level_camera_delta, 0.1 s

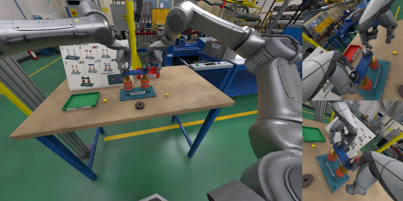R 12 202 518, -1 100 0, -64 -1 77, 30, tips 13 18 134, 16 81 135, 6 47 80, -11 44 71. L -135 202 524, 0 100 0, -37 0 -93, 31, tips 13 -18 134, 16 -83 136, 7 -47 80, -11 -43 71. Base. Camera 371, 0 63 78, 100 0 0

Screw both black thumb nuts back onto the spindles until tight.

R478500490500500499499t500500500i500501500m500500500r500500500 L498500500500500500499t500500500m500500500r500500500 B500500500
